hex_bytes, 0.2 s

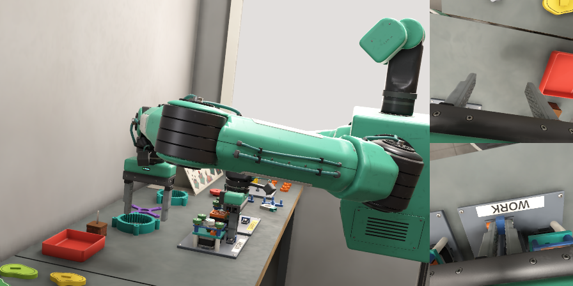R 97 462 1403, 0 100 0, -24 0 -97, 13. L -122 363 1191, -1 100 0, -97 -1 26, 80. Base. Camera 493, 2 15 99, 99 -10 0

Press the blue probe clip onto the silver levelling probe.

80080183C800800800ED980080080080080080045B800800800
